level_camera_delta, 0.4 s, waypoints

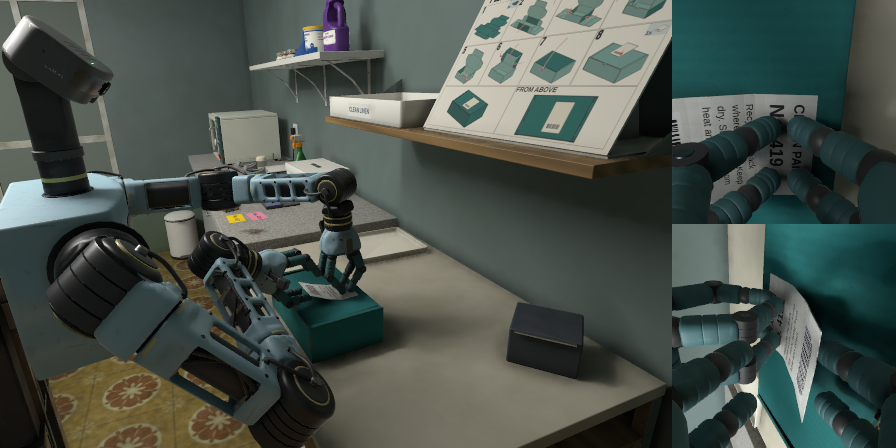R -78 400 800, 68 51 52, -41 86 -31, 36, tips 19 -26 131, 19 26 131, -19 27 131, -19 -26 131. L -2 427 836, 3 100 1, 91 -3 42, 3, tips 19 9 131, 19 -10 131, -19 -10 131, -19 10 131. Base. Camera 1403, -1 33 95, 100 4 0

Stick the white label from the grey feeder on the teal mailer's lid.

R492500496500497500500t500500500i500500500m500499500r500500500 L500507501499500501506t500503501i500498501m500496501r500501500 B500500500
